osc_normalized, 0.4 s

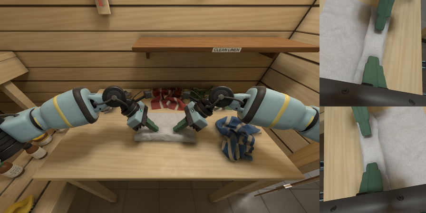R 499 -72 849, -10 65 -76, 99 -1 -13, 0. L 501 19 851, -10 -65 -75, -99 0 13, 0. Base. Head 0 42. Camera 226 0 1223, 74 0 -67, 0 -100 0

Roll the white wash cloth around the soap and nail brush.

[-0.006, 0.001, -0.016, 0.000, 0.000, 0.000, 1.00, 0.000, 0.000, -0.002, 0.000, 0.000, 0.000, 1.00, 0.000, 0.000, 0.000, 0.000, 0.000]
